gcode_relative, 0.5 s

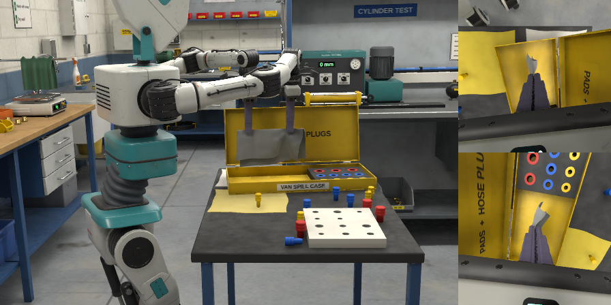R 588 -41 211, 6 13 -99, -38 -91 -14, 2. L 451 19 212, 5 13 -99, 38 91 14, 2. Base. Camera -475 -1713 576, 43 88 -22, 90 -44 -3

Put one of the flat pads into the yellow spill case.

T1 G91 G1 X8.5 Y18.2 Z-7.2 A4.2 B-1.7 C-0.1 S0.0
T2 G91 G1 X8.8 Y18.1 Z-7.2 A4.1 B-1.8 C-0.1 S0.0
